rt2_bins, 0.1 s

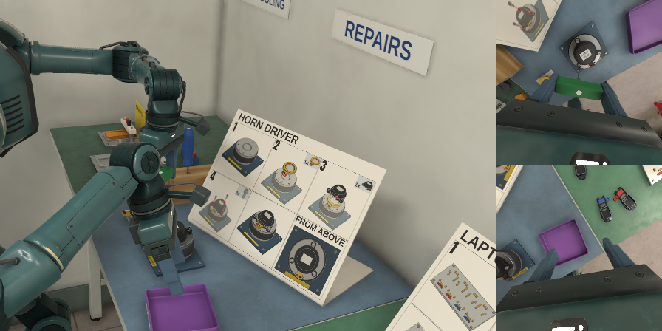R 407 -333 146, 32 -10 -94, -15 -99 5, 85. L 409 -50 176, 0 0 -100, -57 -82 1, 75. Base. Camera 293 -1089 707, 25 87 -42, 97 -24 9

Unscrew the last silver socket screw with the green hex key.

0 128 128 128 128 128 128 58 128 128 127 128 128 131 103 128 128 128
